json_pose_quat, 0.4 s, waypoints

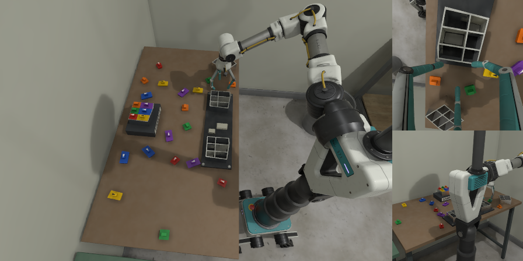R 251 -679 950, 0 0 -100, 83 -55 0, 82, tips 0 -48 199, 41 23 199, -41 24 199. Base. Camera 503 196 1946, -6 -50 -86, -99 12 0
{"arm": {"position": [0.251, -0.679, 0.950], "rotation": [0.000, 0.881, 0.474, -0.002], "gripper": 0.082, "thumb": [0.000, -0.048, 0.199], "index": [0.041, 0.023, 0.199], "middle": [-0.041, 0.024, 0.199]}, "base": [0.000, 0.000, 0.000]}

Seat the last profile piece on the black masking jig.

{"arm": {"position": [0.226, -0.774, 0.951], "rotation": [0.000, 0.998, 0.061, -0.003]}}
